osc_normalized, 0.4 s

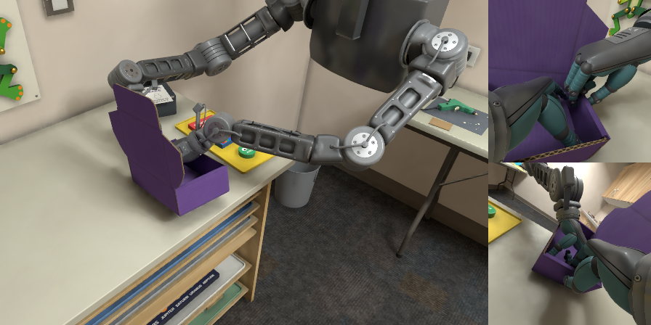R 627 -200 876, 6 23 -97, 14 96 23, 0, tips 16 41 122, 15 65 126, 5 45 81, -10 40 66. L 628 -172 847, 1 -56 -83, -100 1 -2, 64, tips 10 7 124, 14 -100 125, 6 -43 74, -10 -40 66. Base. Camera 1106 612 1577, -57 -55 -61, -73 68 8

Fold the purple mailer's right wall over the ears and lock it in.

[0.015, -0.041, 0.119, -0.002, -0.002, 0.020, 0.58, -0.007, -0.088, 0.012, 0.000, 0.052, -0.006, 0.008, -0.016, -0.019, 0.000, 0.000, 0.000, 0.007, 0.173, 0.111, 0.000, 0.000, 0.000, -0.31, 0.009, -0.003, 0.003, 0.000, 0.000, 0.000, 0.000, 0.000, 0.000, 0.000, 0.000, 0.000, 0.000, -0.001, -0.002]
